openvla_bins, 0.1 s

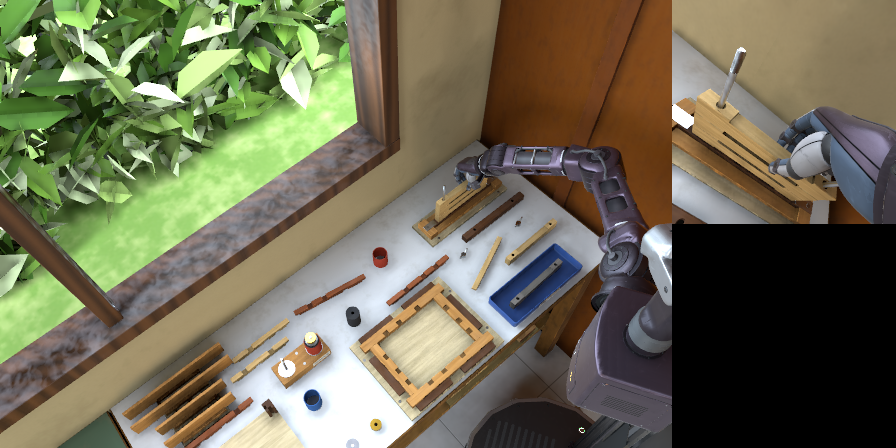R 367 -111 1755, 10 58 80, -60 -61 52, 11, tips 11 28 106, 19 52 104, 3 52 102, -8 34 55, -18 32 50. Base. Camera 2397, -10 -52 -85

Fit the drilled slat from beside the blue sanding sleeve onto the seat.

128 128 128 128 128 128 35 128 125 128 128 130 128 128 130 128 128 128 128 128 128 128 128 128 128
